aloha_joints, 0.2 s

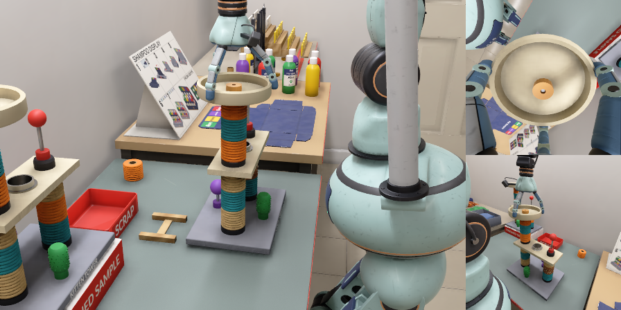R joints -22 -12 126 -3 58 5, 280 108 381, 0 0 -100, 95 31 0, 142, tips 0 -87 142, 72 44 144, -69 41 146. Torso joints 281. Base. Camera -96 1153 706, 31 -86 -40, -94 -34 0
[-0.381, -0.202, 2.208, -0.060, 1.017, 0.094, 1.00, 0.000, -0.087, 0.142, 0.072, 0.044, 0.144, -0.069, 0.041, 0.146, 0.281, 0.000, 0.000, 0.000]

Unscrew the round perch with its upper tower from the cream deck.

[-0.383, -0.215, 2.223, -0.056, 1.005, -0.395, 0.96, 0.000, -0.029, 0.148, 0.006, -0.006, 0.139, -0.004, -0.001, 0.139, 0.281, 0.000, 0.000, 0.000]
